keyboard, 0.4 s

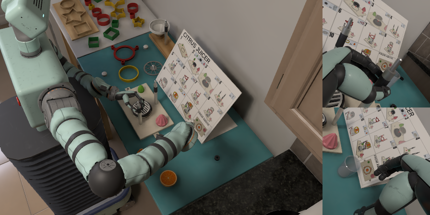R 82 1007 593, -1 100 0, 35 0 94, 65, tips 12 0 104, 17 78 106, 4 78 105. L -102 1073 782, 55 22 -81, -83 0 -56, 16, tips 13 -24 104, 18 -52 105, 4 -53 105. Base. Camera 1999, -1 81 59, 100 1 0

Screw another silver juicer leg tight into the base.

R> x1 L> x16 thumb 1 -16 -4 index 0 8 -3 middle 0 4 -1
